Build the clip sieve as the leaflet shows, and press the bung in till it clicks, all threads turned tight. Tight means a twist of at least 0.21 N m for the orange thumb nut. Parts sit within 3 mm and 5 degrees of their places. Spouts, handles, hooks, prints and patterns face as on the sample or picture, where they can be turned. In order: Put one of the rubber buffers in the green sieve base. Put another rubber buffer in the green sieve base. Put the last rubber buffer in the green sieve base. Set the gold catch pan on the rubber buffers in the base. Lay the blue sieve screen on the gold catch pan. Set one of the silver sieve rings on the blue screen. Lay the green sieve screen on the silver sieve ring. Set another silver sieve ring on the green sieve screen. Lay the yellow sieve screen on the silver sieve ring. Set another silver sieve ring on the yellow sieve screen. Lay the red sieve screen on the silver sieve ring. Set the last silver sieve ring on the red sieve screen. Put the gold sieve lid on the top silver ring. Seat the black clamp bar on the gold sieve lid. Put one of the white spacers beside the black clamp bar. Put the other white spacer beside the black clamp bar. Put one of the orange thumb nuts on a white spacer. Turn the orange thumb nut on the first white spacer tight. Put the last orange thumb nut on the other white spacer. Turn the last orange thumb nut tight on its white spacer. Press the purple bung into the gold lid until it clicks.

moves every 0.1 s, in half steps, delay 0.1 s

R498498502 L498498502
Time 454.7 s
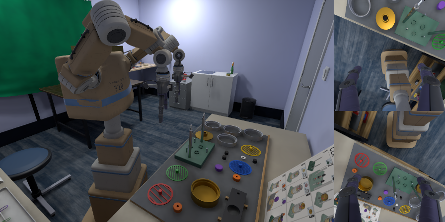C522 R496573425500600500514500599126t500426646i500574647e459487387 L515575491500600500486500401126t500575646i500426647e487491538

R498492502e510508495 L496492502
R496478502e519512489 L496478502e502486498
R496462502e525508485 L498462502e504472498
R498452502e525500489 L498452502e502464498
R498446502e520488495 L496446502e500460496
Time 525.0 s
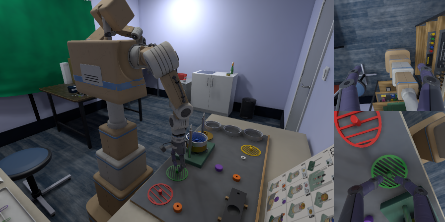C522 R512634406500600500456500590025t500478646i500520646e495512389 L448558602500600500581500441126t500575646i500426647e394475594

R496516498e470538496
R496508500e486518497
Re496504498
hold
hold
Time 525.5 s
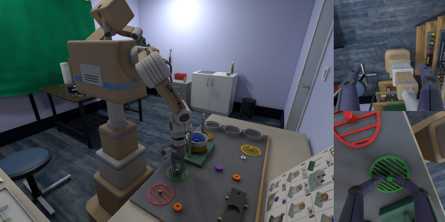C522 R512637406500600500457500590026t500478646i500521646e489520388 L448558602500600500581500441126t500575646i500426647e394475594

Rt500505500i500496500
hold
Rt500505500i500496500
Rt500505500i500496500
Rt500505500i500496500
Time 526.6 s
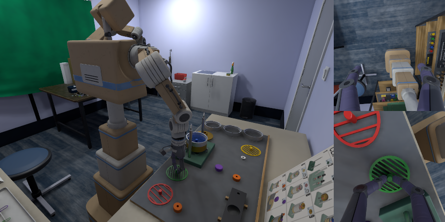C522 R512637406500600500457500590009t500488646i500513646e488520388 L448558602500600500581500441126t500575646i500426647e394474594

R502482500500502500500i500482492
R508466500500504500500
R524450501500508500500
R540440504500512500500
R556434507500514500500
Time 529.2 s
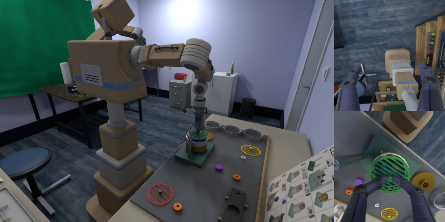C522 R540609446500600500499500600008t500488645i500513646e524510404 L448558602500600500581500441126t500575646i500426647e394474594

R498526498
R498520498
R498510498500502500500
hold
hold
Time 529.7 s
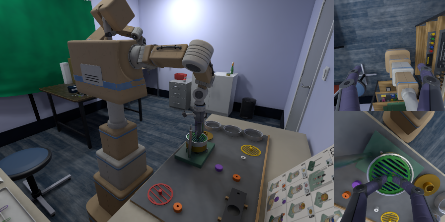C522 R540615446500600500499500600008t500488645i500513646e526511406 L448558602500600500581500441126t500575646i500426647e394474594

R496494500t500506498i500491497
R496490500t500501500i500499500
R498480500t500498500i500502500
R498470500t500496500i500504500
R498476500t500492500i500507500
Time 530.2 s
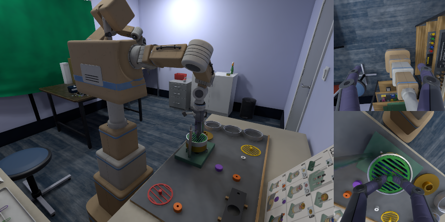C522 R540613446500600500499500600011t500486646i500515647e525511405 L448558602500600500581500441126t500575646i500426647e394474594

Rt500492500
Rt500495500
hold
R498494498t500495500i500506500
R503474490t500483500i500517500
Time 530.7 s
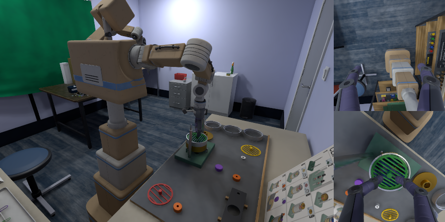C522 R540610446500600500499500600027t500478646i500521647e524510404 L448558602500600500581500441126t500575646i500426647e394474594

R513456481500498500500t500472500i500528500
R530456464t500465500i500535500e475492481
R547468449500498500500t500465499i500536499
R551496445500498500500t500478499i500524499
R547520451
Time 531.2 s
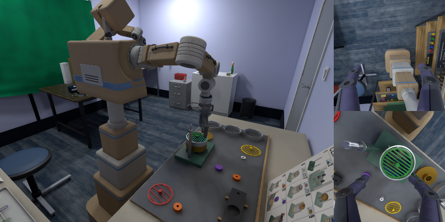C522 R548602437500600500498500600115t500433646i500565647e519507401 L447558602500600500581500441126t500575646i500426647e394475594

R532530466
R517530481
R504516494500498498500
hold
hold
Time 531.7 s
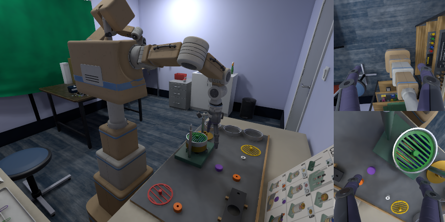C522 R555609431499600500497500600126t500428646i500572647e521508402 L448558602500600500581500441126t500575646i500426647e394475594

hold
hold
B503500499
B509500497
B516500496
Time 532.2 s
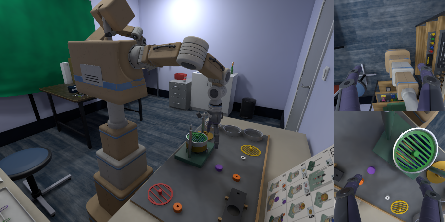C522 R555609431500600500497500600126t500428646i500572647e521508402 L448558602500600500581500441126t500575646i500426647e394475595

B522500494
B528499492
B533499490
B538499489
B541499489
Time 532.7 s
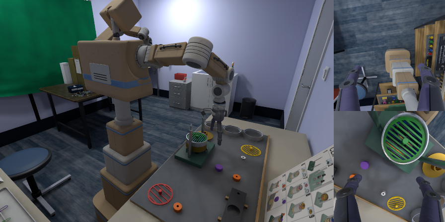C522 R562609439500600500500500600126t500428646i500572647e527508410 L460558613500600500579500439126t500575646i500426647e405475606

B545499488
B547499487
B548499486
B547499486
B546499487
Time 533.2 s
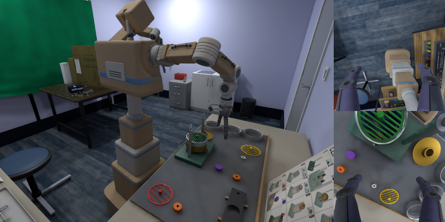C522 R575609452500600500505500600126t500428646i500572647e537508424 L482558631500600500576500435126t500575646i500426647e425475625

B545499488
B542499488
B538499489
B534499490
B528500492
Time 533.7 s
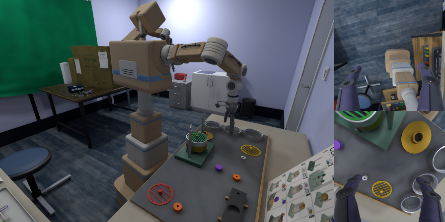C522 R587609462500600500509500600126t500428646i500572647e548508437 L502558646500600500573500432126t500575646i500426647e445474644

B523500493
B517500495
B510500498
hold
hold
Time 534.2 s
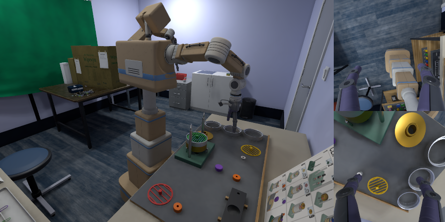C522 R592609467500600500511500599126t500428646i500572647e553508443 L510558652500600500572500430126t500575646i500426647e455474652

R498498504
R509502524
R521506547
R530510569500498500500
R534514578
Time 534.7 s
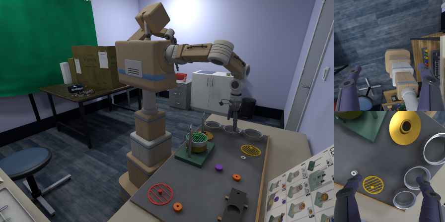C522 R595611474500600500511500599126t500428646i500571647e558510445 L510558652500600500572500430126t500575646i500426647e455475652

R539518584500498500500
R543522584500496498500
R544532580500496498500
R540542568
R527544547
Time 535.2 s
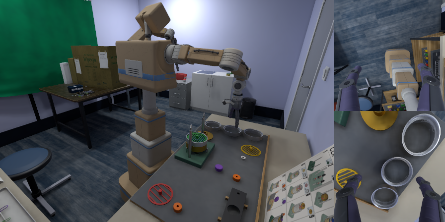C522 R608620498499600500508500600126t500428646i500572647e578521464 L510558652500600500572500430126t500575646i500426647e455474652

R513540525
R503530510
R498516502
R496506498
hold
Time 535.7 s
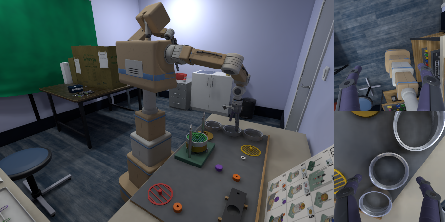C522 R610628501500600500508500600126t500428646i500572647e580525469 L510558652500600500572500430126t500575646i500426647e455474652

hold
hold
hold
R496508500500498500500
R496520498
R496528498
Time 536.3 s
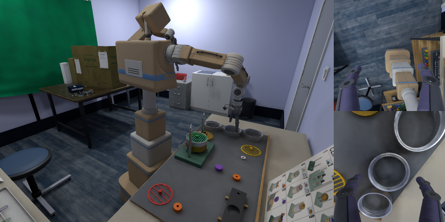C522 R610629501500600500507500600126t500428646i500572647e581525469 L510558652500600500572500430126t500575646i500426647e455474652

R496528498
R496524498
R496516500
R496506500
hold
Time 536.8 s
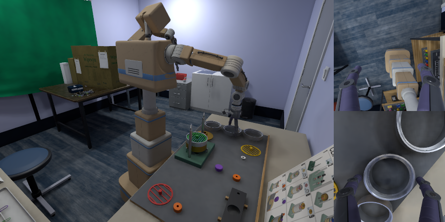C522 R610636501500600500507500600126t500428646i500572647e582529472 L510558652500600500572500430126t500575646i500426647e455474652

hold
R498496500
Rt500506500i500494500
Rt500513500i500488500
Rt500512500i500488500
Rt500509500i500489500
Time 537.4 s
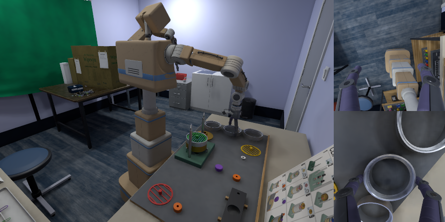C522 R610636501500600500507500600110t500437646i500563647e582529472 L510558652500600500572500430126t500575646i500426647e455474652

Rt500498501i500496501
Rt500503503i500487503
Rt500510503i500479503
Rt500513503
R496496498t500517501i500478501
R489486491
R481472479t500515501
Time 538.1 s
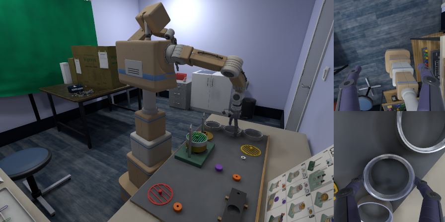C522 R609636501500600500507500600107t500437647i500560647e582529472 L510558652500600500572500430126t500575646i500426647e455474652

R468460462
R453452446
R442448435
R438446425
R436448421e434452435
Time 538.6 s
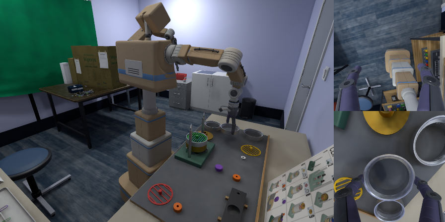C522 R597624485500600500507500600107t500437646i500561647e570516455 L510558652500600500572500430126t500575646i500426647e455474652

R434448421
R434450423
R434450421
R436450425500498500500
R434448425500496500500
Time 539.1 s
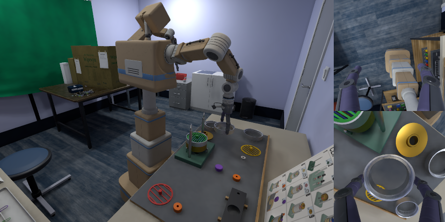C522 R579611464501600500507500600107t500437646i500561647e547501441 L510558652500600500572500430126t500575646i500426647e455474652

R432448427500494502500e411452483
R432452429500494502500
R426454430500494500500
R420458434498494500500
R417472448e443448519
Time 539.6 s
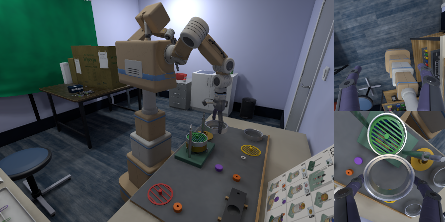C522 R562600446500600500501500600107t500437646i500561647e527491439 L510558652500600500572500430126t500575646i500426647e455475652

R418488468500500500500e492430534
R424510496500506500500e520446529
R431526518500510500500e519484511
R447534527500508500500e518508497
R463532524500506500500e526516493
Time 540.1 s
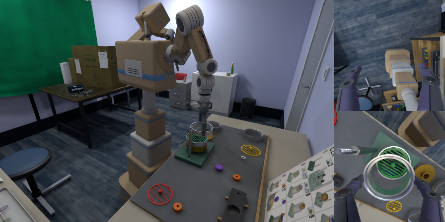C522 R542603444500600500505500600107t500437646i500561647e523479444 L510558652500600500572500430126t500575646i500426647e456475652

R481524513e526516493
R494514504e524514497
R498506502
R498500500
hold
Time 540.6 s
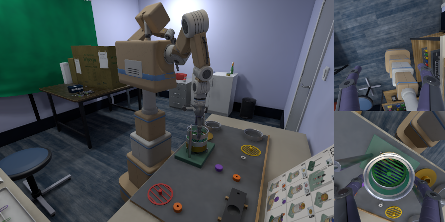C522 R540607446500600500507500600107t500437646i500561647e527482443 L510558652500600500572500430126t500575646i500426647e456475652

hold
R496508500
R498518500e524518495
R498518500e528518497
R498514500e522514497
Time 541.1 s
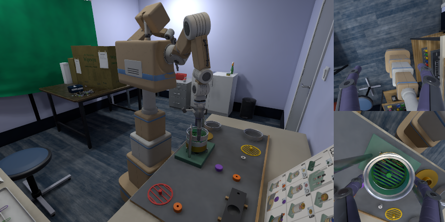C522 R540611446500600500507500600107t500437646i500561647e531485442 L510558652500600500572500430126t500575646i500426647e455475652

R498506500
hold
hold
hold
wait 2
Rt500507501i500489501
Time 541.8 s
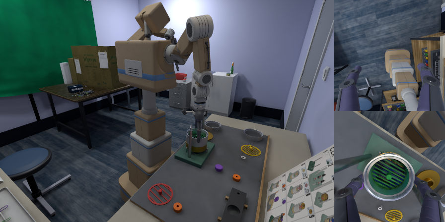C522 R540612446500600500507500600107t500437646i500561647e532486442 L510558652500600500572500430126t500575646i500426647e455475652

R496492500t500501500i500500501
R496478500t500498500i500502500
R496468500t500496500i500504500
R496476500t500490500i500509500
Rt500490500i500510500
Rt500494500
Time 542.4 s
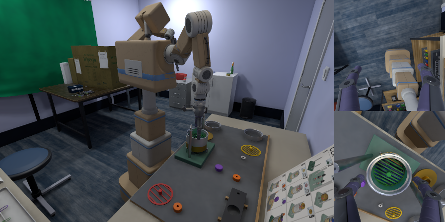C522 R540608446500600500507500600119t500431646i500567647e531482444 L510558652500600500572500430126t500575646i500426647e455475652

hold
hold
hold
hold
R498498502
hold
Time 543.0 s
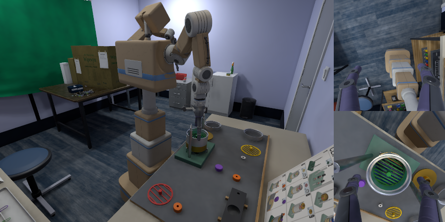C522 R540608446500600500507500600126t500425646i500574647e531482444 L510558652500600500572500430126t500575646i500426647e456475652

hold
hold
R508478494t500512500i500488500e515480515
R523460487500498500500e530462530
R549460483500494500500t500510499i500490499
R573474480t500507499i500491499
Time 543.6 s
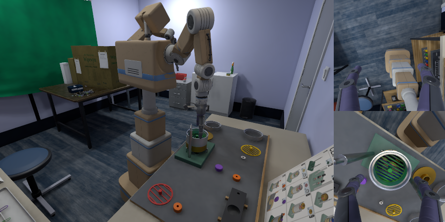C522 R543604445500600500506500600112t500435647i500564648e534478447 L510558651500600500572500430126t500575646i500426647e455475652

R587494483t500507500i500490500
R596512491500502500500t500506500i500489500
R598526499500504500500t500506500i500489500
R596532505500506498500t500507500i500489500
R595536513500504498500t500507500i500489500
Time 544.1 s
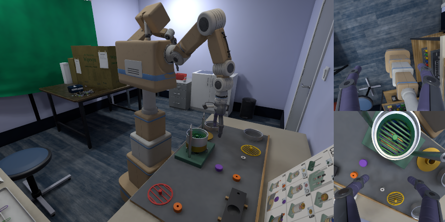C522 R569605442499600500506500600085t500446646i500547647e550484449 L510558651500600500572500430126t500575646i500426647e455475652

R593536517t500508500i500488500
R591536517t500508500i500488500
R591536517t500508500i500488500
R589538517t500508500i500488500
R589538515t500511500i500489500
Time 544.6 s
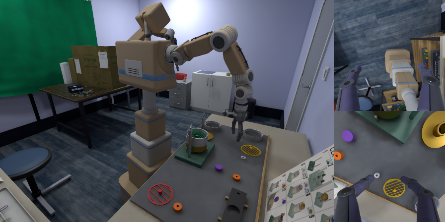C522 R593615446499600500508500600058t500457646i500532647e562497451 L510558652500600500572500430126t500575646i500426647e455475652

R587536515t500512500i500494500
R579536514t500512500i500496500
R559530511t500506500i500498499
R540522508t500503499i500492498
R520516505t500505500i500499500
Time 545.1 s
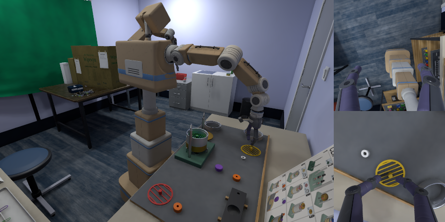C522 R616626450499600501508499600032t500474646i500522647e573518458 L510558652500600500572500430126t500575646i500426647e455475652

R502514502t500505499i500495499
Rt500503501i500503501
Rt500501500
hold
hold
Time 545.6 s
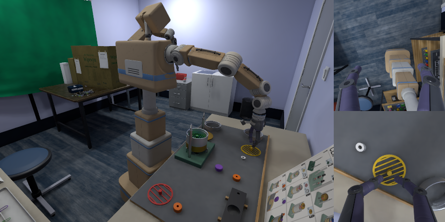C522 R619629450500600500508500600025t500478646i500520647e575524461 L510558652500600500572500430126t500575646i500426647e455474652

R496508498
R496520498
R496526500
R496526500
R496522500
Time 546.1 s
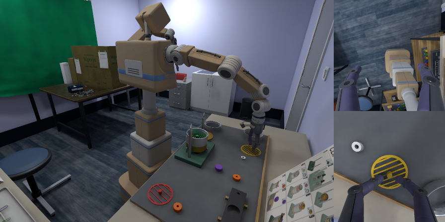C522 R619634450500600500507500600026t500478646i500521647e575528462 L510558652500600500572500430126t500575646i500426647e455475652

R494514500
R494506500
hold
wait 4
R496494500
hold
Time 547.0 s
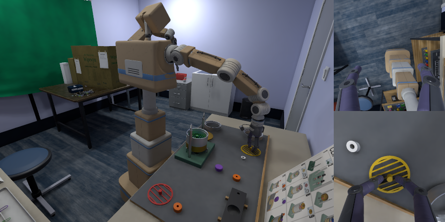C522 R619638450500600500507500600026t500478646i500521647e576532464 L510558652500600500572500430126t500575646i500426647e455475652

hold
hold
Rt500504500i500495500
hold
Rt500504500i500494500
Rt500504500i500494500
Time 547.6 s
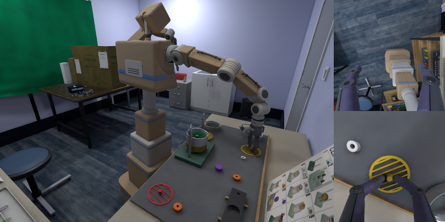C522 R619637450500600500508500600018t500482646i500517647e576532464 L510558652500600500572500430126t500575646i500426647e455475652

Rt500504500i500494500
Rt500504500i500494499
Rt500500501i500498499
Rt500504498i500492496
Rt500509496i500485493
Rt500513494i500481491
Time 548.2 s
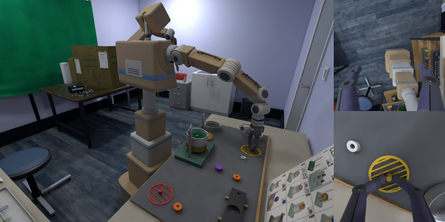C522 R619637450500600500508500600011t500485646i500512647e576532464 L510558652500600500572500430126t500575646i500426647e455475652

R490490499
R484478499500504500500
R472464495500510498500
R454452492500516498500
R437442489500522500500
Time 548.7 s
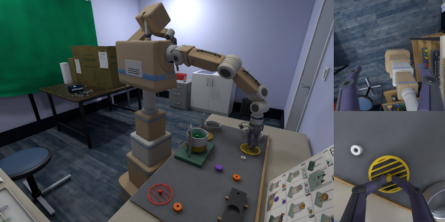C522 R615633449501600499512500599008t500486645i500511646e573520458 L510558652500600500572500430126t500575646i500426647e455475652

R425438488502528502500
R417436484502530502500e465412478
R415436482502530500500
R419434482502532500500
R425436484502532502500
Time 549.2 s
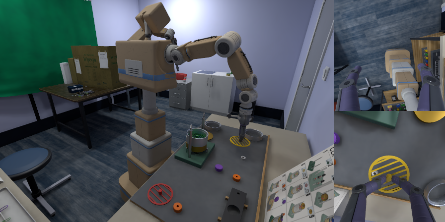C522 R597618446501600499536500593008t500486645i500511646e566499454 L510558652500600500572500430126t500575646i500426647e455474652

R421440484502532502500
R413450491502530502500
R406462495500530502500
R402470501500530500500
R400478505500528500500
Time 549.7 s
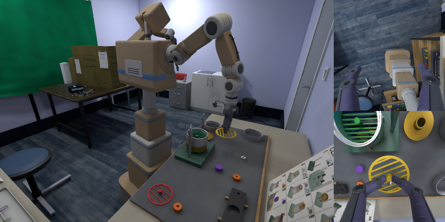C522 R574604443500600500562500579008t500486645i500511646e551482451 L510558652500600500572500430126t500575646i500426647e455474652

R398482507500526502500
R400486509502526502500
R408492509502524500500
R422496508500520500500e480492499
R438500507500514502500e504496506
